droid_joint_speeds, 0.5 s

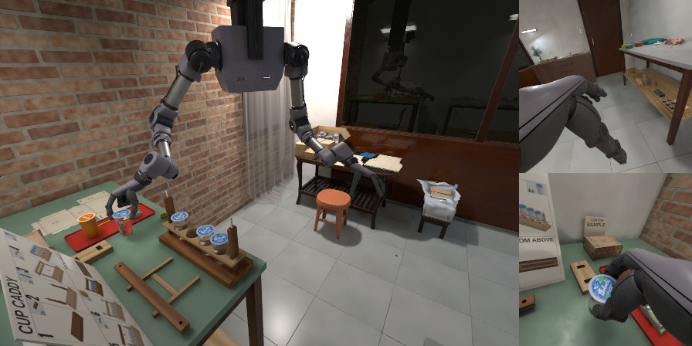R joints -27 35 96 -19 -71 136, 290 -597 910, 37 -20 -91, -27 -96 10, 49, tips 14 14 124, 23 79 125, 5 78 125, -11 40 60, -27 38 55. L joints -14 10 88 -22 -22 69, 458 353 874, 44 -22 -87, -75 -62 -23, 96, tips 15 12 123, 26 -105 124, 5 -106 125, -16 -106 122, -40 -102 103. Torso joints 609. Base. Camera 1137 -369 1380, -86 31 -40, 35 94 -3

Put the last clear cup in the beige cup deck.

[0.17, -0.15, 0.39, -0.05, 0.02, -0.73, 0.64, 0.002, 0.000, 0.002, 0.000, 0.000, 0.000, 0.000, 0.000, 0.000, 0.000, 0.003, -0.005, 0.000, 0.003, -0.006, 0.00, 0.00, 0.00, 0.00, 0.00, 0.00, 0.00, 0.000, 0.000, 0.000, 0.000, 0.000, 0.000, 0.000, 0.000, 0.000, 0.000, 0.000, 0.000, 0.000, 0.000, 0.000, 0.000, 0.000, 0.000, 0.000]
